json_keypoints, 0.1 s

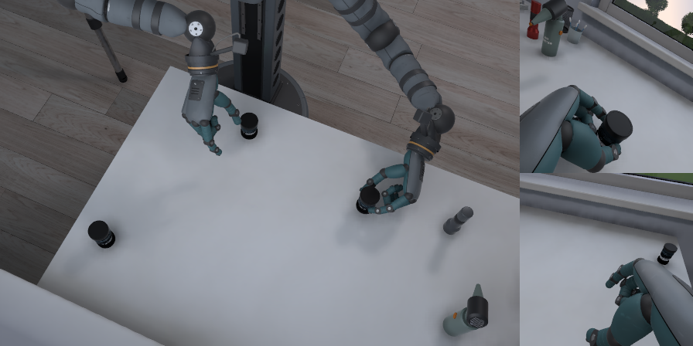R 419 154 129, 4 50 -87, 100 -7 0, 44, tips 15 7 124, 15 87 125, 6 44 75, -10 40 66, -21 39 60. L 401 476 52, 57 -68 -47, -76 -64 0, 18, tips 15 -23 124, 16 -69 125, 6 -44 69, -10 -40 61, -21 -40 55. Camera 873 413 1105, -38 -15 -91, -40 92 1
{"right": {"points": [414.8, 94.2, 233.3, 387.7, 156.3, 129.2, 451.2, 151.5, 129.4], "thumb": [15.4, 6.7, 124.4], "index": [15.4, 87.2, 125.3], "middle": [6.3, 43.5, 74.6], "ring": [-9.7, 40.1, 65.8], "little": [-21.5, 39.0, 59.9]}, "left": {"points": [332.8, 557.3, 108.4, 386.6, 464.0, 52.3, 415.5, 488.4, 52.2], "thumb": [14.7, -23.4, 123.9], "index": [15.7, -69.0, 125.2], "middle": [6.4, -43.6, 69.3], "ring": [-9.8, -40.0, 61.4], "little": [-20.7, -39.5, 55.2]}}

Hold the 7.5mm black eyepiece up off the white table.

{"right": {"points": [415.0, 94.0, 233.0, 388.1, 156.1, 129.0, 451.3, 151.3, 129.1], "thumb": [15.3, 6.6, 124.3], "index": [15.4, 87.4, 125.3], "middle": [6.3, 43.5, 74.7], "ring": [-9.8, 40.0, 66.0], "little": [-20.4, 39.0, 59.5]}, "left": {"points": [346.1, 518.7, 110.7, 395.2, 423.7, 55.1, 414.4, 436.3, 55.2], "thumb": [19.6, -62.8, 107.1], "index": [21.8, -28.7, 106.1], "middle": [6.4, -43.5, 67.4], "ring": [-9.8, -40.0, 59.3], "little": [-20.8, -39.6, 53.8]}}
